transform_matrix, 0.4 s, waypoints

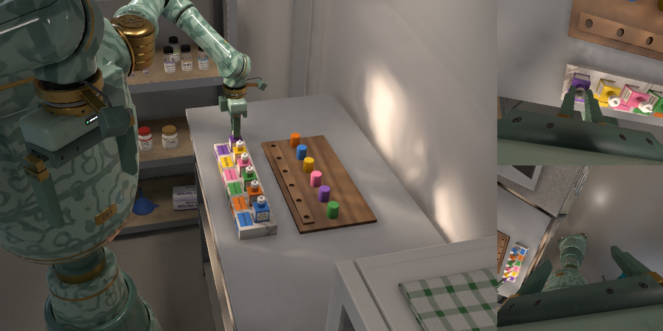R 407 -204 499, 0 0 -100, 0 -100 0, 110. L 116 534 98, 0 0 -100, 71 -71 0, 18. Base. Camera 822 -503 879, -44 68 -59, 84 54 0
right matrix: 1.000 0.000 -0.001 0.407 0.000 -1.000 0.002 -0.204 -0.001 -0.002 -1.000 0.499; gripper: 0.110
left matrix: 0.707 0.707 0.003 0.116 0.707 -0.707 0.002 0.534 0.003 0.000 -1.000 0.098; gripper: 0.018
base: 0.000 0.000 0.000

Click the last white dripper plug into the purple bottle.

right matrix: 1.000 0.000 -0.001 0.408 0.000 -1.000 0.000 -0.202 -0.001 0.000 -1.000 0.500
left matrix: 0.707 0.708 0.005 0.116 0.708 -0.707 -0.004 0.534 0.000 0.006 -1.000 0.100; gripper: 0.000
